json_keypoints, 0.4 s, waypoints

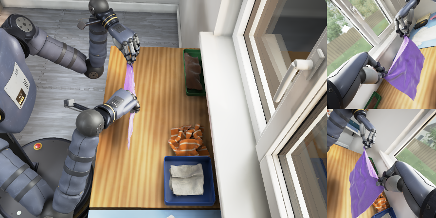R 496 -77 1048, 20 35 -92, 48 78 40, 0, tips 11 52 122, 21 42 123, 0 56 127, -11 43 119, -27 49 110. L 493 142 1050, 31 -31 -90, -64 63 -44, 0, tips 13 -46 123, 22 -51 126, 9 -54 128, -11 -43 120, -28 -49 109. Base. Camera 577 -668 1846, 4 59 -80, 100 0 5
{"right": {"points": [471.6, -118.7, 1157.5, 491.4, -84.8, 1043.7, 500.9, -69.2, 1051.7], "thumb": [10.5, 51.8, 122.0], "index": [20.7, 42.1, 122.5], "middle": [0.0, 55.6, 127.0], "ring": [-11.4, 43.3, 119.2], "little": [-27.3, 48.9, 109.5]}, "left": {"points": [455.5, 179.4, 1157.6, 486.3, 148.2, 1045.4, 499.2, 135.7, 1054.2], "thumb": [13.2, -46.5, 123.4], "index": [22.2, -50.8, 125.9], "middle": [8.7, -53.7, 127.9], "ring": [-11.2, -43.2, 119.7], "little": [-27.7, -48.8, 109.4]}, "base": [0.0, 0.0, 0.000]}

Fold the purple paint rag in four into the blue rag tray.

{"right": {"points": [471.6, -118.6, 1157.5, 491.5, -84.8, 1043.7, 501.1, -69.2, 1051.8], "thumb": [20.3, 83.5, 102.7], "index": [18.2, 26.2, 113.8], "middle": [4.6, 40.2, 119.3], "ring": [-11.7, 42.7, 118.9], "little": [-27.1, 49.7, 109.5]}, "left": {"points": [455.4, 179.9, 1157.4, 486.3, 148.3, 1045.4, 499.1, 135.7, 1054.3], "thumb": [19.4, -81.1, 103.3], "index": [18.5, -26.8, 113.9], "middle": [4.7, -38.2, 119.2]}, "base": [0.1, 0.0, 0.001]}
